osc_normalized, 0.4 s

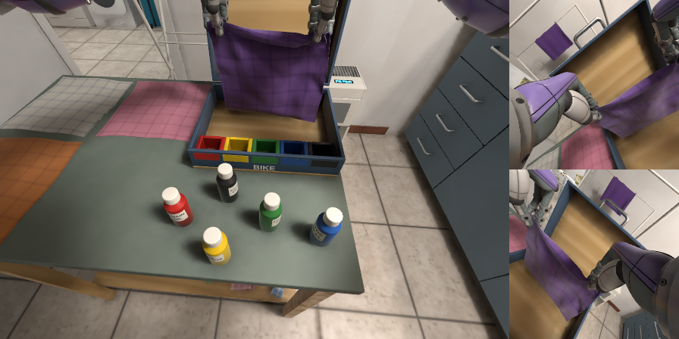R 661 -69 228, 18 5 -98, 94 28 19, 0, tips 15 37 126, 20 52 126, 4 51 126, -13 47 122. L 665 116 232, 19 -2 -98, -98 10 -19, 0, tips 15 -36 125, 21 -51 126, 5 -50 125, -12 -47 121. Base. Head 5 52. Camera 190 7 392, 61 5 -79, 9 -100 0

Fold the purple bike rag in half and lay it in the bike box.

[0.019, 0.042, 0.040, 0.000, 0.000, 0.000, 1.00, 0.000, 0.000, 0.000, 0.000, 0.000, 0.000, 0.000, 0.000, 0.000, 0.000, 0.000, 0.000, -0.042, 0.060, -0.029, 0.006, 0.022, 0.000, 1.00, 0.000, 0.000, 0.000, 0.000, 0.000, 0.000, 0.000, 0.000, 0.000, 0.000, 0.000, 0.000, 0.000, 0.000, 0.000, 0.000, 0.000]
